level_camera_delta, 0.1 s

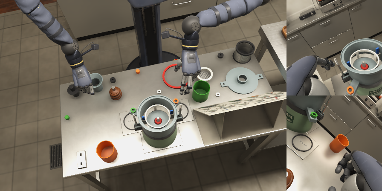R -340 1007 592, 1 100 0, 32 0 -95, 17, tips 17 24 107, 17 70 108, 6 44 74, -10 40 66, -22 39 59. L 66 894 543, -27 96 -12, -19 6 98, 96, tips 15 12 123, 24 -106 124, 6 -106 125, -10 -40 66, -21 -39 59. Base. Camera 1178, -8 88 47, 100 9 0

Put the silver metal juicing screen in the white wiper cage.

R500500500500500500500t500500500i500500500m500500500r500500500l500500500 L540512534502500497500t500500500i500500500m500500500r500500500l500500500 B500500500
